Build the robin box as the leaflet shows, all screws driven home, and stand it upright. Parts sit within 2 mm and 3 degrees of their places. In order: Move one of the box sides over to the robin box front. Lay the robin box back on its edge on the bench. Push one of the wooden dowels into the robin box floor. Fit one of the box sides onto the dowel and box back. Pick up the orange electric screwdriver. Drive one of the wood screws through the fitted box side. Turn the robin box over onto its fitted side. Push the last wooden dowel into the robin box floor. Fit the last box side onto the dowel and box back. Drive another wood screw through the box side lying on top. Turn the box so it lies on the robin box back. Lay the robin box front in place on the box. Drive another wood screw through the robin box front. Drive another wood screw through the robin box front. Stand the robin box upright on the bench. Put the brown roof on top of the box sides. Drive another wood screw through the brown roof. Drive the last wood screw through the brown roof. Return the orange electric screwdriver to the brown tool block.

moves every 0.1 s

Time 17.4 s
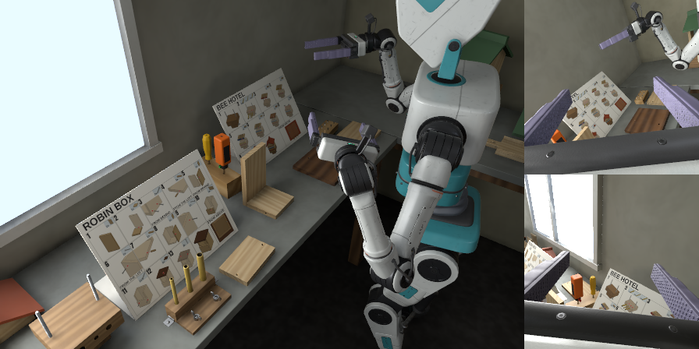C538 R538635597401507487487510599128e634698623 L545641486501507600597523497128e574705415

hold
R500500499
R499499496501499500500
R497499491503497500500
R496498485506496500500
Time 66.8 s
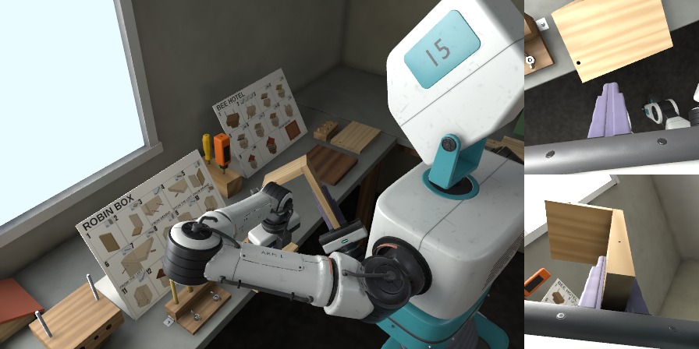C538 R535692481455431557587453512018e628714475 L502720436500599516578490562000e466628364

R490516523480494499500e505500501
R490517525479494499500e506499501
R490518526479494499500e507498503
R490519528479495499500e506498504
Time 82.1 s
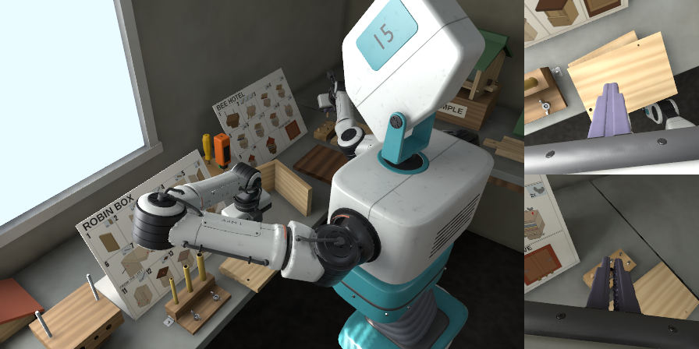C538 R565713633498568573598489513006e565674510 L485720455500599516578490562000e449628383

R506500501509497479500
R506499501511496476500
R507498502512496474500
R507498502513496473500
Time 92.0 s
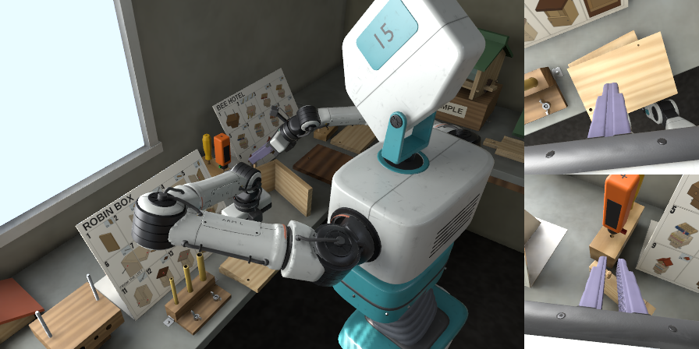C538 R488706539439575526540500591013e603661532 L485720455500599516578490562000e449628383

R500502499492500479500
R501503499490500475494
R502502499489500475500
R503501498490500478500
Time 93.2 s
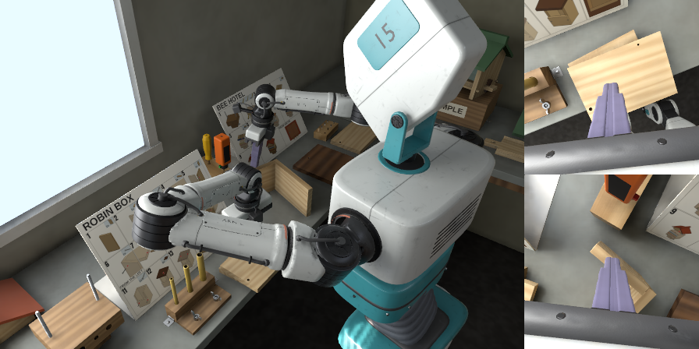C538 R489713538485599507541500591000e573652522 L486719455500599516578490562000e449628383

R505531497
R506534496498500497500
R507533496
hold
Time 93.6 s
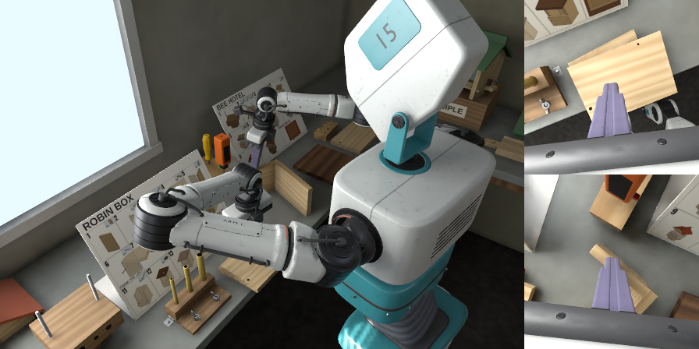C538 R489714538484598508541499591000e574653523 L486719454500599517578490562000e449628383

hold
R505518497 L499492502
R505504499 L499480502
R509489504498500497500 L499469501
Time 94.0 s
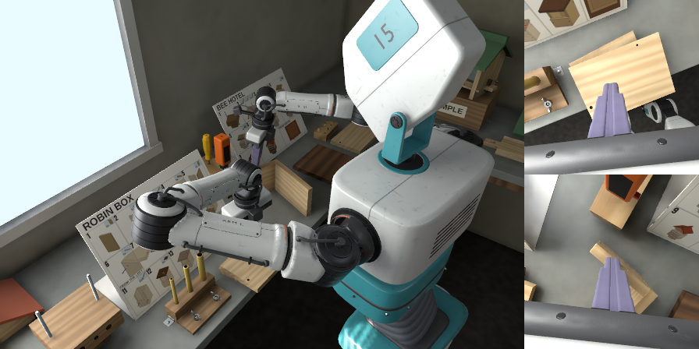C538 R490714538486599506540500591000e573652522 L485716455500599516578490562000e450627381

R516477512500501500510 L500460500
R530482522501502503508 L501458500
R545499529502503504511 L501461500e506483494
R551508532502503504500 L500470501e505486496
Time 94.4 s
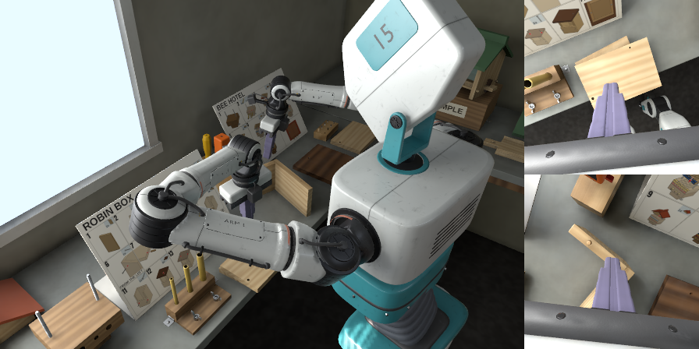C538 R503709546483598509543499590000e588651530 L485698455500599517578490562000e452620377

R551508532502503504515 L500480501e503491498
R551508531502503503500 L500490500
R551508531502503503505
R552508532501503504500
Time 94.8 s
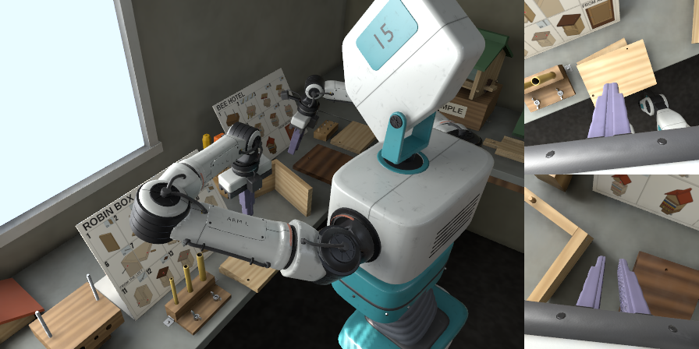C538 R526712560478597513547499588020e614654534 L485692455500599516578490562000e453617377

R552507532501503504505
R551507532502503503500
R551508531503503503504
R551508531502503504500
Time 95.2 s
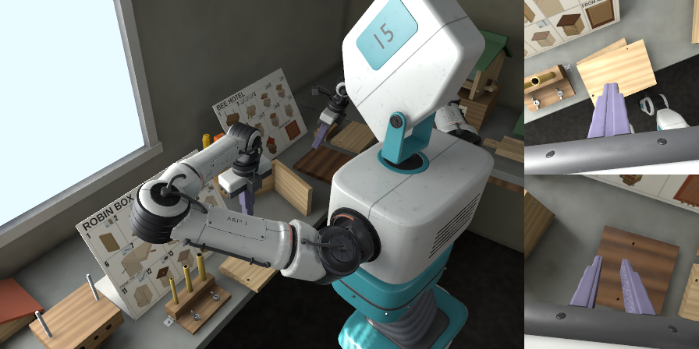C538 R550716574473595517551499586029e636655531 L485692455500599516578490562000e453618377

R551507532502503504505
R551507532502503504500
R551507531502504504505
R552507532503504503500
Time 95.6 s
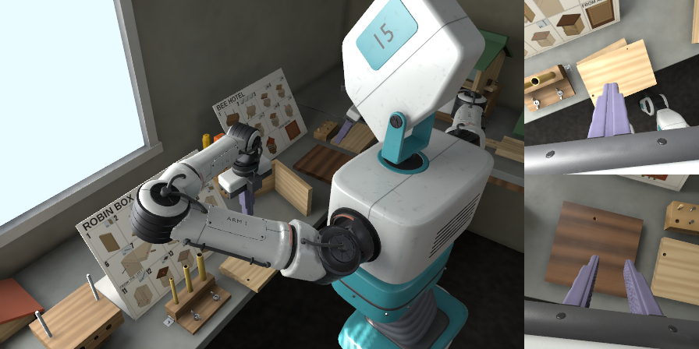C538 R573719587468592522556500583039e652654525 L485692455500599516578490562000e453618377

R552508532503503503504
R551508532502503504500
R551507532502503504505
R551507531503503504500
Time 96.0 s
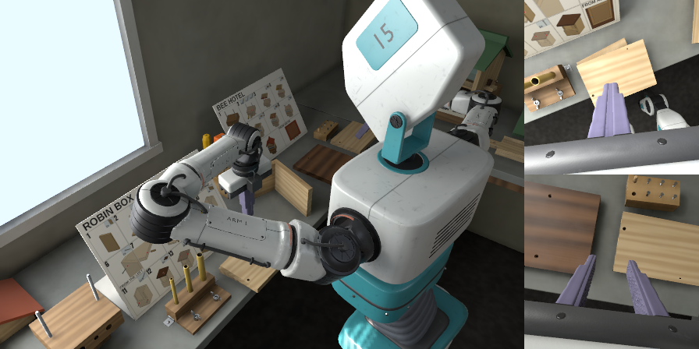C538 R597722601464589526559500580048e660653520 L485692455500599516578490562000e452618377

R548507529503503503500
R538505523502502502500
R525503516502502502500
R513502509
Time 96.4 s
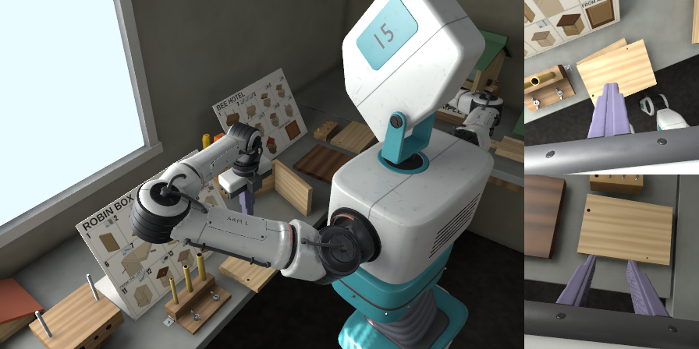C538 R614724611460587531562501578048e661654519 L485692455500599516578490562000e453618377

R505501503500500500503
hold
R499500500
hold
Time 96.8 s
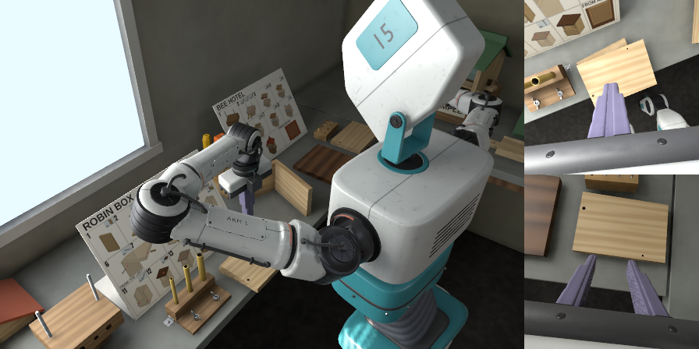C538 R615724612460587531562501578048e660654520 L485692455500599516578490562000e453618377

R499500500500500500503
R500500500
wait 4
L500500499
hold
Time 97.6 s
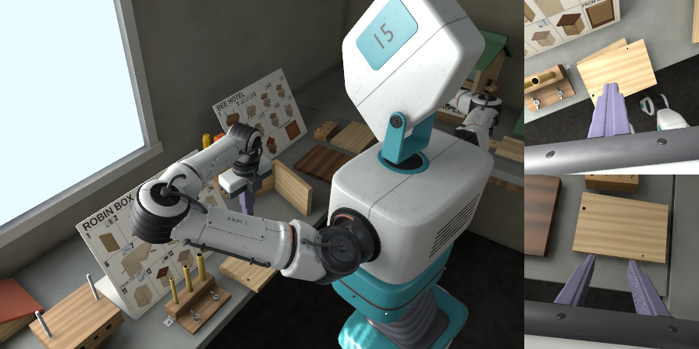C538 R615724612460587531562501578051e660654520 L485692455500599516578490562000e453618377

hold
hold
B504500500
B516500500
B532500500
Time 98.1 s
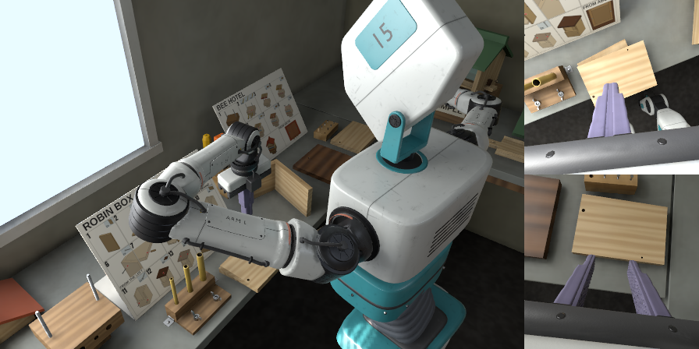C538 R614724614460586531562501578051e658654522 L484692456500599516578490562000e451618379

R498502501500500499500 B544500500
R498502501 B547500500
B542500500
B530500500
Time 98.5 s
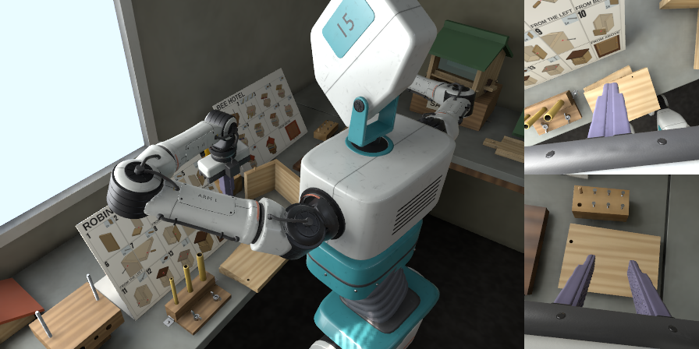C538 R600725629461587531562500578051e646654536 L470692472500599516578490562000e438618393

B513500500
hold
hold
hold
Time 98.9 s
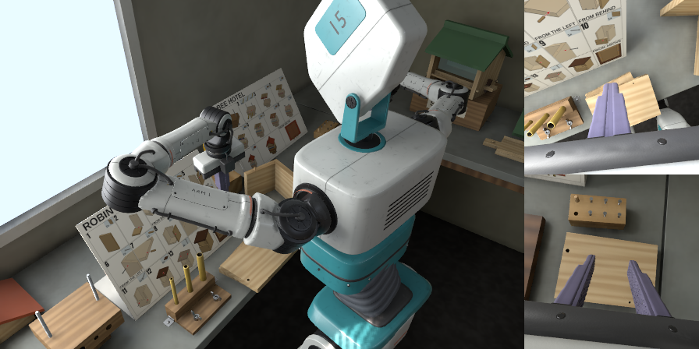C538 R598724631461587531562500578051e643654539 L469692473500599516578490562000e436618396

hold
hold
hold
R495512504
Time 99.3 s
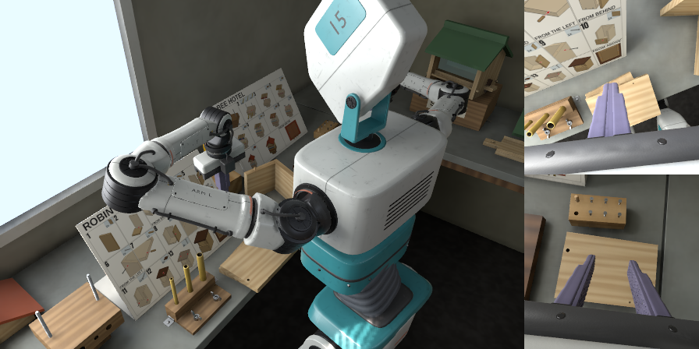C538 R598724631461587531562500578051e644654538 L469692474500599516578490562000e436618396

R490524508
R489531508
R492531507
R495526504501501500500
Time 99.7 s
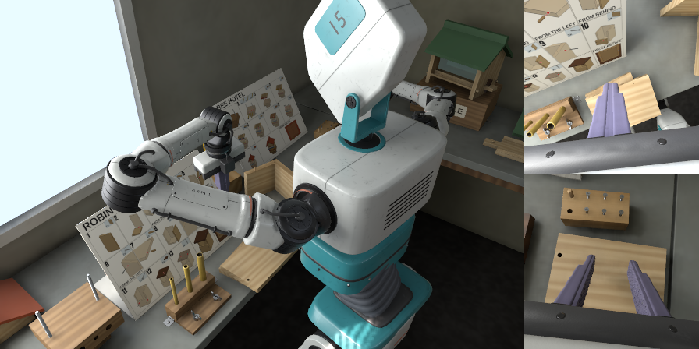C538 R594737634461587531562501578051e636660542 L469692474500599516578490562000e436618396

R499520501
R501517500
R502516499
R508517493
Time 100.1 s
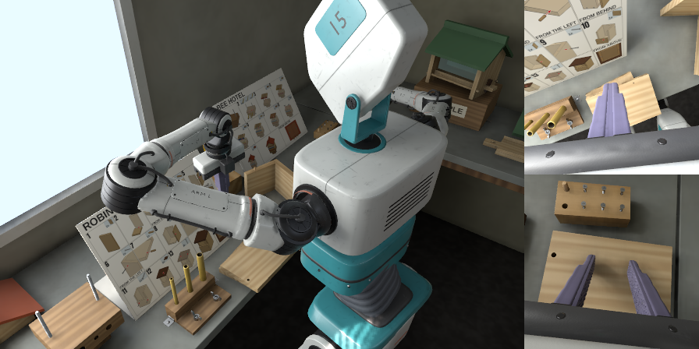C538 R594741635460585533563500578051e634663543 L468692473500599517578489562000e436617396

R517517486
R526518479
R530517476
R531517476
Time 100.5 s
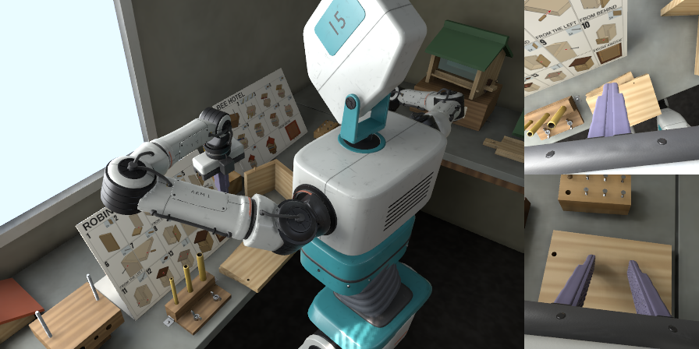C538 R600741629458584534564500577051e643659538 L468692473500599516578489562000e436618396

R530517476
R530517475
R530516475
R528516476
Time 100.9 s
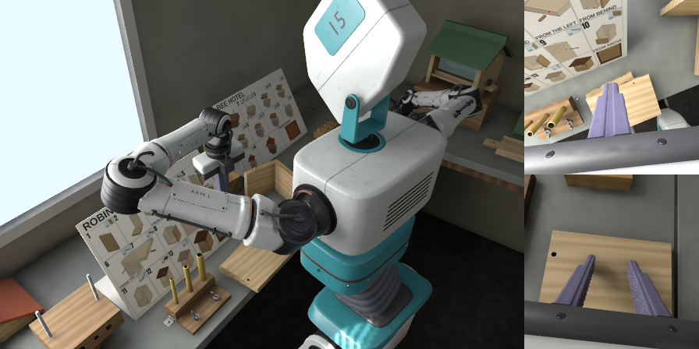C538 R611741621459584535564500577051e651651532 L468692473500599516578490562000e436618396

R524516479
R516516485
hold
hold
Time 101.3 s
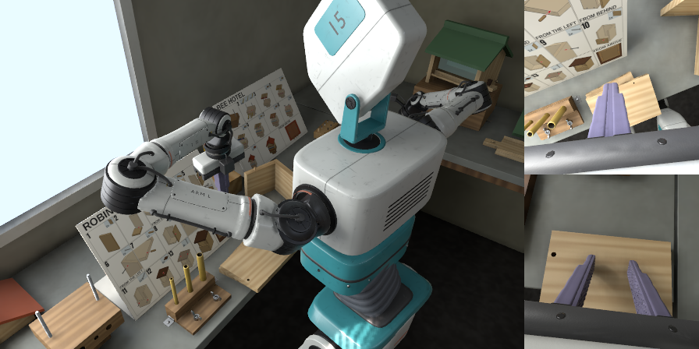C538 R616741617459584534564500577051e654648530 L468692473500599516578490562000e436618396

hold
R504504494
R504491493
R500472493
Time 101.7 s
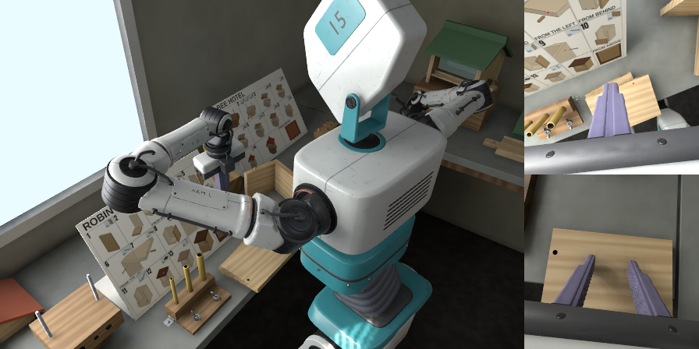C538 R617740616460586532563500578051e655646529 L469692474500599516578490562000e436618396

R497455490
R494452481
R492454474e514468475
R492455471
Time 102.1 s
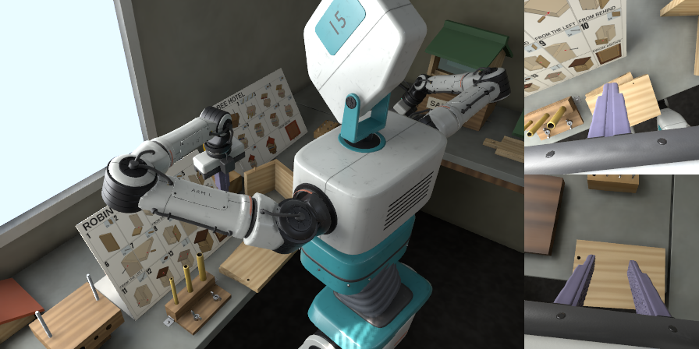C538 R615720608461586532563499578051e661632520 L469692474500599516578490562000e436618396

R492455471
R491456471
R491459473
R493468479
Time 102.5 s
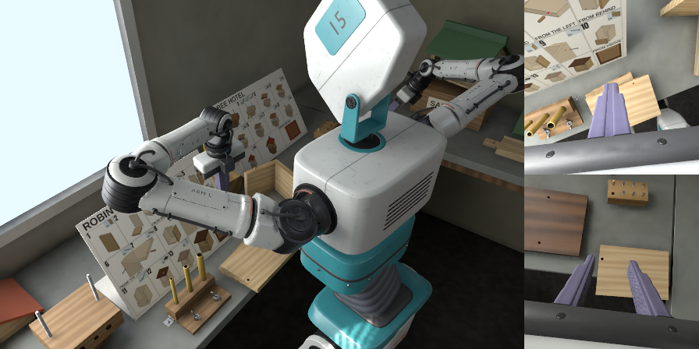C538 R611700595462587532563499578051e663618507 L469692474500599516578490562000e436618396

R496479486
R498490493
hold
hold
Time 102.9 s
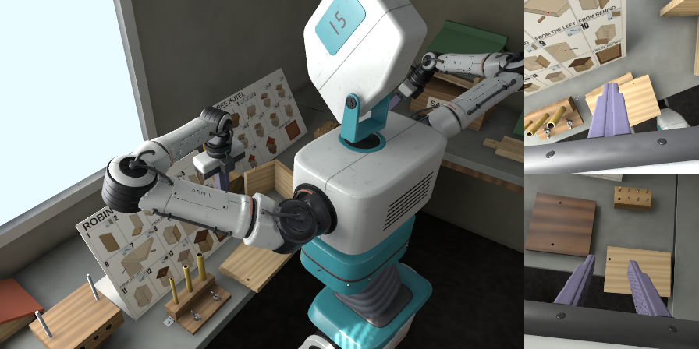C538 R610694592461586532563500578051e664615503 L469692474500599516578490562000e436618396

hold
hold
hold
B500500503
B500500512
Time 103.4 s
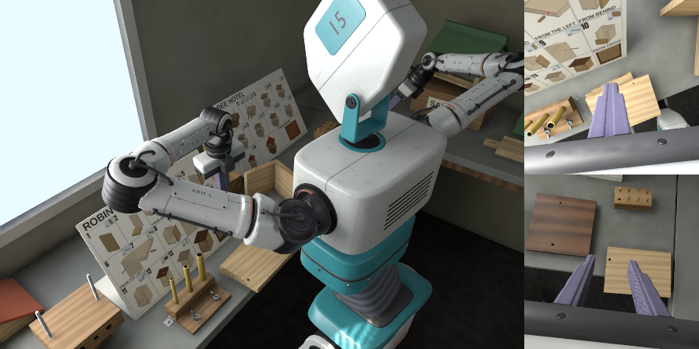C538 R609694592461586532562500578051e663615504 L468692473500599516578490562000e436618395

B500500525
R498500500 B500500538
L499500499 B500500548
R499500500 B500500557
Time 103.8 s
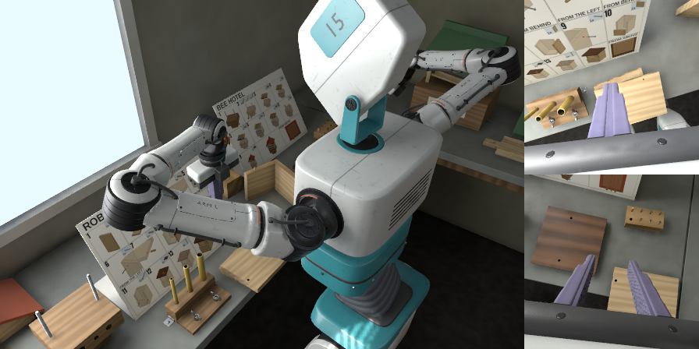C538 R591694596458586527554500584051e654616515 L464692463498599516571490570000e440618382

B500500565
R499500500 B500500571
B500500573
B500500573
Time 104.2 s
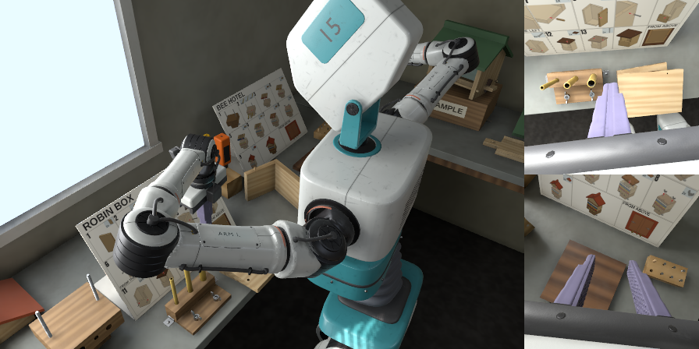C538 R553694599453587517534500594051e633616533 L458692441495599515554490584000e452618357

B500500571
B500500567
B500500560
B500500551
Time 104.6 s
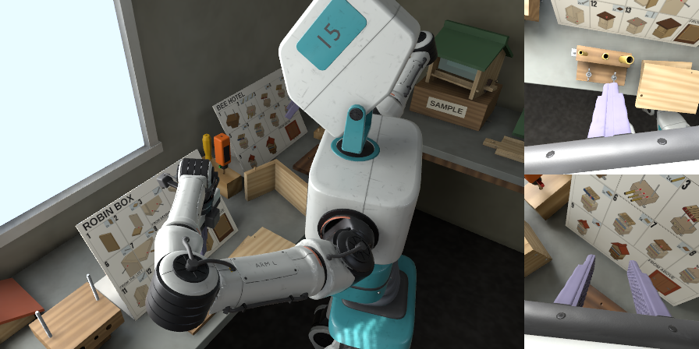C538 R518694593451587507514500599051e610615545 L457692419492599514535490593000e469618335

R501500500 B500500541
B500500529
R501500501 B500500517
R502500501 L500500501 B497500505
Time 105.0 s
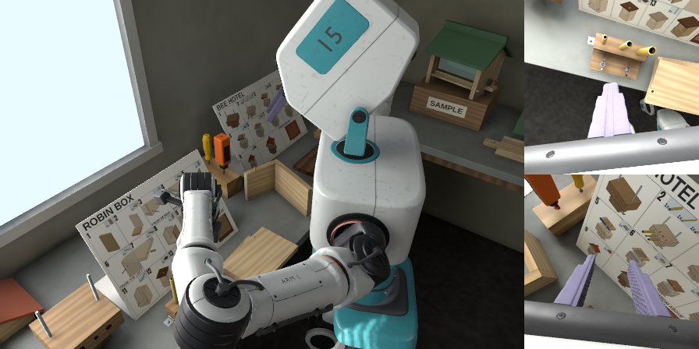C538 R502694588450587502504500600051e598615549 L459692409491599513526490596000e479618327

B489500500
B476500499
B462500500
B452500500
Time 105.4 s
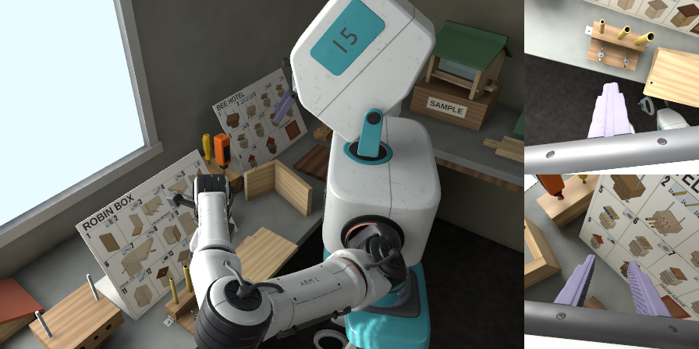C538 R512694586450587502505500600051e608615547 L468692408491599513526490596000e488618325

B445500500
B442500500
B442500500
B446500500
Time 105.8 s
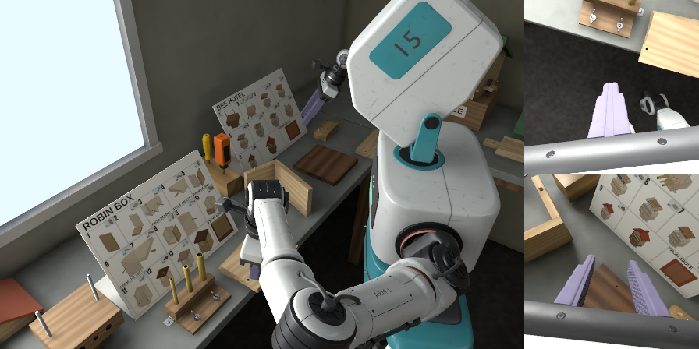C538 R537694581450586502505500600051e633615542 L493692402491599513526490596000e513618320

B454500500
B465500500
B478500500
B492500499
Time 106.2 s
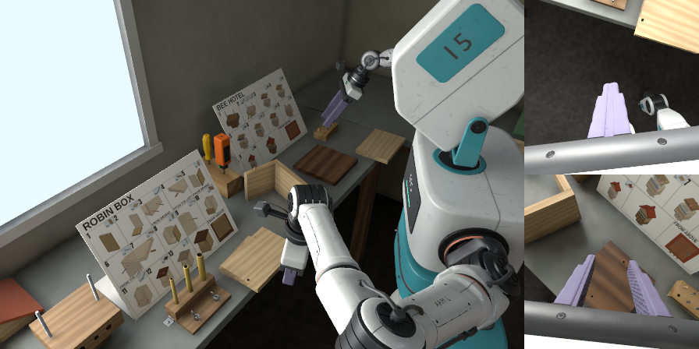C538 R554694577450586503505500600051e649615538 L510692399490599513526490596000e529618316

B500500493
R498501501 B502500482
B501500469
R503500501 L502500501 B500500457
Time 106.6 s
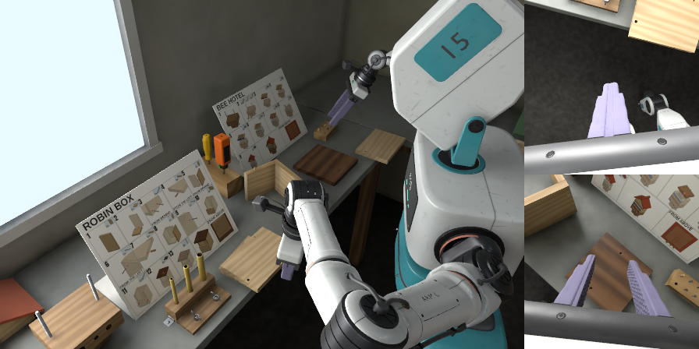C538 R562694580450587505510500600051e655615536 L508692404491599514531490594000e524618321

B499500446
L500500501 B499500438
B499500432
R501500500 B500500428
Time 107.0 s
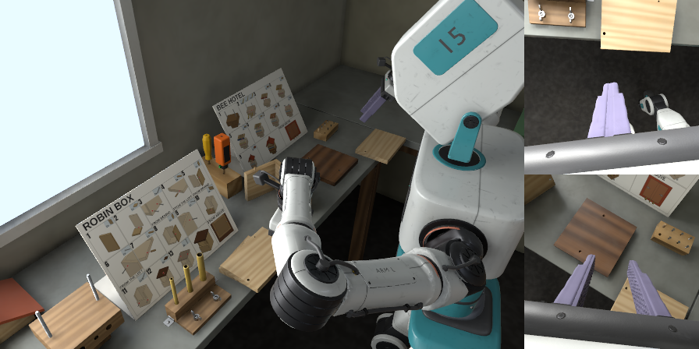C538 R594694587452586514528500596051e677616526 L508692424494599515548490587000e507618339

B500500427
B500500428
L500500500 B500500431
B500500436
